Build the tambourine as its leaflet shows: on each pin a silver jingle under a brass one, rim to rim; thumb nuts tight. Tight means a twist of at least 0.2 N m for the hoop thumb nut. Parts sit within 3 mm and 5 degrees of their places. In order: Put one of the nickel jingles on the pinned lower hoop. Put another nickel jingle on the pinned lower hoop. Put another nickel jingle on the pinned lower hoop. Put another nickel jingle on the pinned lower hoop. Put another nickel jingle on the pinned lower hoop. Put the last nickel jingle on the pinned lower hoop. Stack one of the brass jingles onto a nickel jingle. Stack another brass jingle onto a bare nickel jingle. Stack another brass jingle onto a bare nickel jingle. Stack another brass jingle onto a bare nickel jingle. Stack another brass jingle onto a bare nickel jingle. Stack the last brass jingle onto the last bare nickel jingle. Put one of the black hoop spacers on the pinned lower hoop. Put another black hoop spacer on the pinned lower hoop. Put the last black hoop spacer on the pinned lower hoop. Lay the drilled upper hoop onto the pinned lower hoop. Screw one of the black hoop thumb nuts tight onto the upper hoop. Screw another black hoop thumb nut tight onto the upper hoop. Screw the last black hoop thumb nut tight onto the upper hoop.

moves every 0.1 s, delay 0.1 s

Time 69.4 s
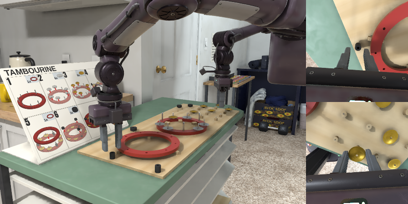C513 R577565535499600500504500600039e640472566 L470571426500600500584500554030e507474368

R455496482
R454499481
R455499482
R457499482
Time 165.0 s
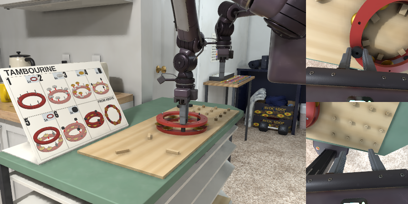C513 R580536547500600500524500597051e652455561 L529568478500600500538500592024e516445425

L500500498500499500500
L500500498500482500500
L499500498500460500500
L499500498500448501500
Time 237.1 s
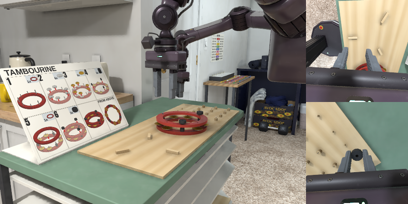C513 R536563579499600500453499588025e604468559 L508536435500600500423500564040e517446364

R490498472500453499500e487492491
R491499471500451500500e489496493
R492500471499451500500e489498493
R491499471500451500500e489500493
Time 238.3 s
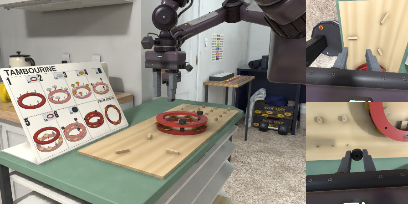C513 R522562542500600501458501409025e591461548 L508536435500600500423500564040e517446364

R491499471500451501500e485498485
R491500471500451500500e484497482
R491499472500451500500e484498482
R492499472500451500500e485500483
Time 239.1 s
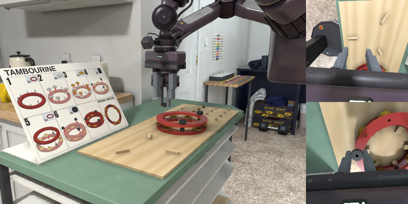C513 R513562518500600501587500451025e579457534 L508536435500600500423500564040e517446364

R498507491499488500500
R500505496
hold
R502500499500500500500
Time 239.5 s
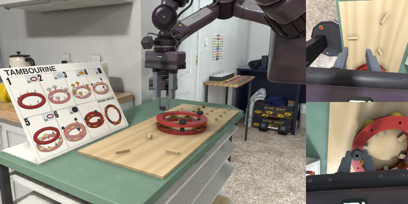C513 R511564513500600500597500475025e576458531 L508536435500600500423500564040e517446364

hold
hold
R501502501
R500505502
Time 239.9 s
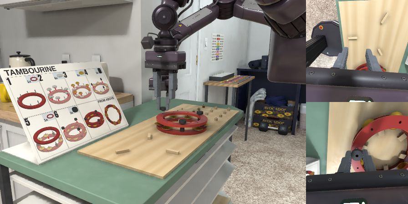C513 R512565513500600500597500476025e576458531 L508536435500600500423500564040e517446364

R501505501
R501504501
R502504500
R502505500
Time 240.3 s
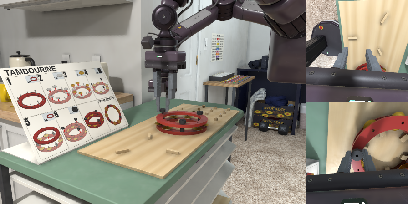C513 R511566513500600500597500475025e576460531 L508536435500600500423500564040e517446364

hold
hold
R502503501
R502500501
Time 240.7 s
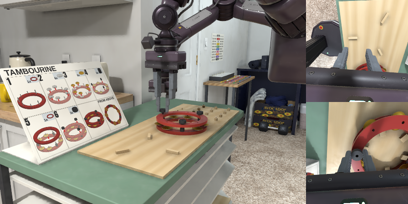C513 R511567513500600500597500475025e575460531 L508536435500600500423500564040e517446364

R502498501
R502496501500500500490
hold
R502497500
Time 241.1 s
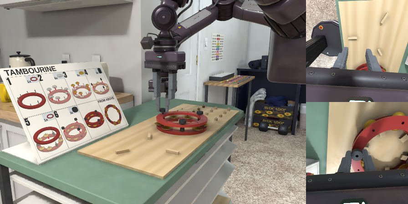C513 R511566513500600500597499475025e576460531 L508536435500600500423500564040e517446364

hold
hold
hold
hold
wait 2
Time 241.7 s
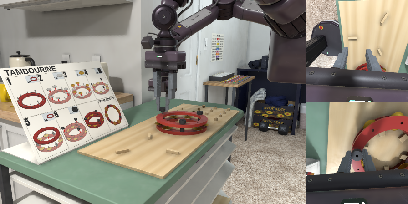C513 R511566513500600500597500476025e576459531 L508536435500600500423500564040e517446364

hold
R502499501
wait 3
R502500500
R501501500
R501503500
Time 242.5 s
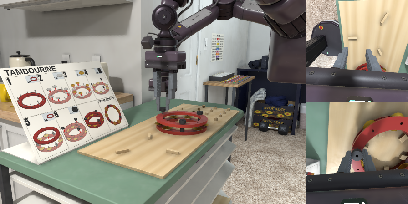C513 R511566513500600500597500475025e576459531 L508536435500600500423500564040e517446364

R502504500
R502504501
R502503501
R502502500
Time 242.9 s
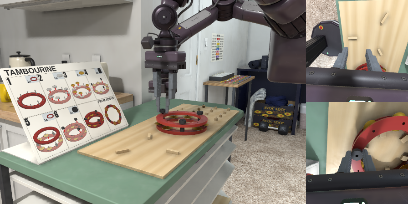C513 R511567513500600500597500476024e576460531 L508536435500600500423500564040e517446364

hold
hold
R502501500500521500500
R502501500500543500500
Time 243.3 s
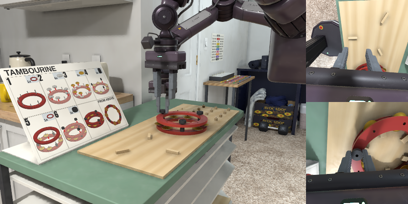C513 R511568513500600500596500471024e575460531 L508536435500600500423500564040e517446364

R502501500500550500500
R502501500500551500500
R503501500500551500500
R503501500500551500500
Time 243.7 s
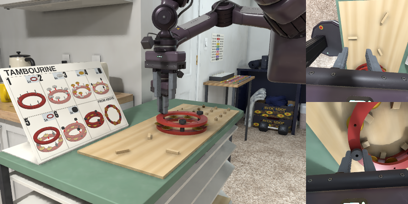C513 R511568513500600500550500414024e576466534 L508536435500600500423500564040e517446364

R503501500500552500500
R503501499500552500500
R503501499500551500500e499511500
R503501499500551500500e498505498
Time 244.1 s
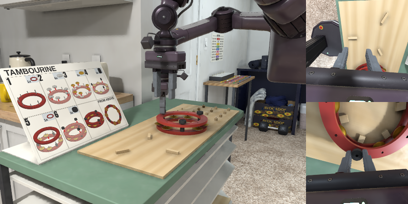C513 R511568513499600500475500403024e577472537 L508536435500600500423500564040e517446364

R503501499500551499500e497501496
R502501499500551500500e497503496
R502501499500551500500e498503498
R502501499499551500500e498501497
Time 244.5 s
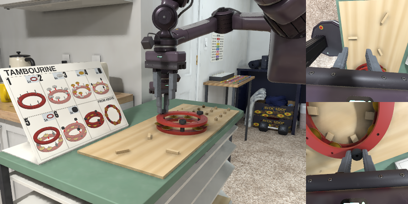C513 R511568513500600500415500448024e577473537 L508536435500600500423500564040e517446364

R502501499499551500500e498501497
R502501499500551500500e498501497
R502501499500551500500e498504498
R502501499499551500500e498504497
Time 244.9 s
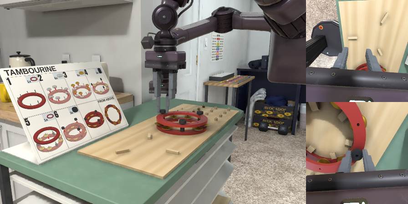C513 R511568514500600501403500523024e577473537 L508536435500600500423500564040e517446364

R501501499499551500500e499503499
R501501499500551500500e498503498
R501501499500551500500e498502498
R501501499500551500500e499500499
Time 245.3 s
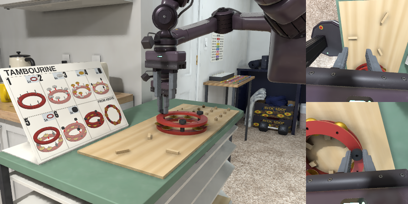C513 R512568513500600501446500584024e577473537 L508536435500600500423500564040e517446364

R501501499500551501500e499499498
R501501500500550501500
R501501500500550500500e499509500
R501501500500547500500
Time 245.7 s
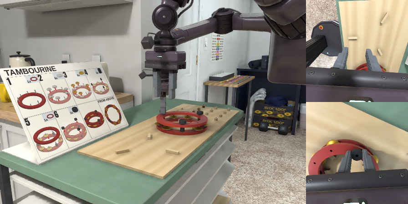C513 R512568513500600500520500598024e577474537 L508536435500600500423500564040e517446364

R501501500500530501500
hold
hold
R501501500500500500500
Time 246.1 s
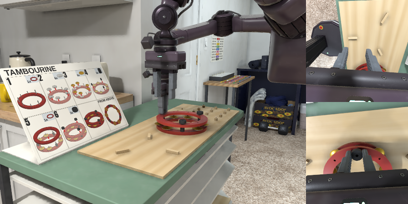C513 R512568513500600500554500584024e578476538 L508536435500600500423500563040e517446364

hold
hold
R501499500
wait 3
R501499500500500500515
R501499500500500500511
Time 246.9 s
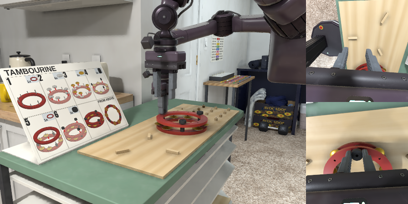C513 R511568513500600500554500584024e578476538 L508536435500600500423500564040e517446364

hold
hold
hold
hold
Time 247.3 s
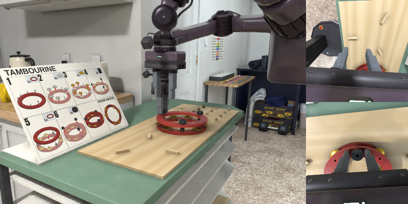C513 R511568513500600500554500584035e577476538 L508536435500600500423500564040e517446364

R502500501500499500500
R502500501500481501500e498488496
R502501500500459501500
R502500500500448500500
R502500500500445500500
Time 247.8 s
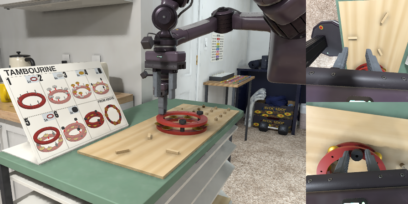C513 R511568513500600500526500597035e577472537 L508536435500600500423500564040e517446364

R501500500500445500500
R501499500500445500500
R502499500500445500500e496485490
R502499501500446500500
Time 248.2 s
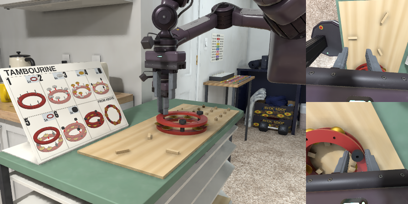C513 R511568513500600500445500584035e576468535 L508536435500600500423500564040e517446364

R502499500500446500500
R502499500500445500500e498496495
R502499500500445500500e498502498
R501500501500445500500
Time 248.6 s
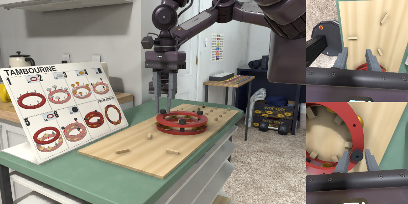C513 R511568513500600500401500516035e576462532 L508536435500600500423500564040e517446364

R501500501500445500500e499500498
R502499500500446501500e500505502
R502499500499446500500e500505502
R502499500500445500500e498502498
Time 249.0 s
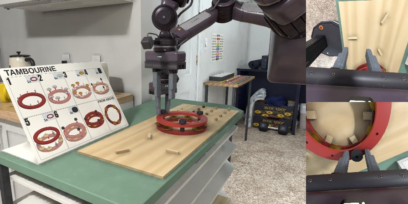C513 R511568513500600500422500437035e576462532 L508536435500600500423500564040e517446364

R501499500500445500500e498500497
R501499500500445500500e498501497
R501499500500445500500e499502499
R502500501500445500500e499502499
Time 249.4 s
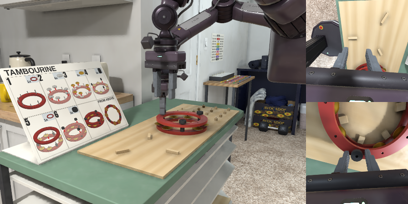C513 R511568513500600500495500400035e575462532 L508536435500600500423500564040e517446364

R502500501500446500500e499500498
R502499500500445500500e499500498
R501499500500445500500e499504500
R501499500499446500500e499504500
